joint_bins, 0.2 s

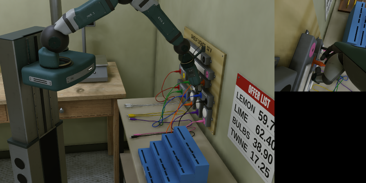R joints -37 51 87 19 116, 583 424 269, 12 77 -63, 37 -62 -69, 15, tips 17 26 106, 17 68 107, 7 43 71. Torso joints 901. Base. Camera 879 -1002 854, -37 83 -41, 91 41 2

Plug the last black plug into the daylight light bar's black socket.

129 122 135 127 128 50 127 126 128 127 130 128 128 128 129 128 128 128 128
